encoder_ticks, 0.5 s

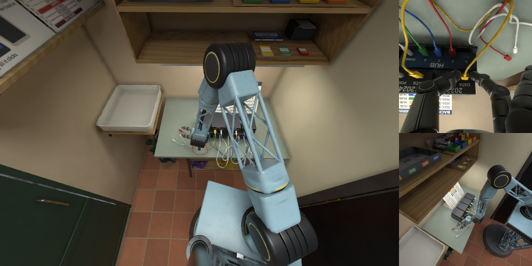R joints -36 53 11 126 36 -46 -101, 580 390 112, 66 17 -73, -23 97 1, 17, tips 0 -21 176, 30 125 157, 0 19 178, -30 125 156. Torso joints 701. Base. Camera 8 224 1000, 53 16 -83, 28 -96 0
1642,2649,2170,3479,2461,1527,901,17,0,-21,176,30,125,157,0,19,178,-30,125,156,701,0,0,2048

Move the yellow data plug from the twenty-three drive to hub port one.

1643,2649,2170,3479,2461,1527,902,0,0,10,161,30,116,164,0,-26,152,-30,117,163,701,0,0,2048
